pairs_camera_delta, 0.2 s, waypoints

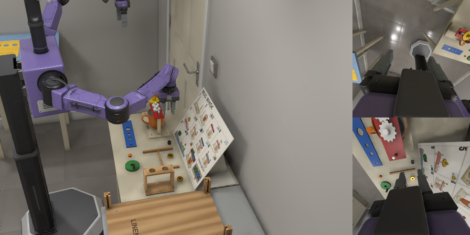R -39 -28 1862, -3 82 58, 97 -11 21, 33. L -299 -530 2124, -3 82 57, 35 54 -76, 94. Base. Camera 1227, 3 -82 -57

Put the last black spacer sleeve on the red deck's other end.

R: position x=+7 y=+61 z=+15 rotation rx=-0.2 ry=+0.1 rz=-0.1 | L: position x=+0 y=+0 z=+1 | base forward=+0 left=+0 turn_left=+0.0
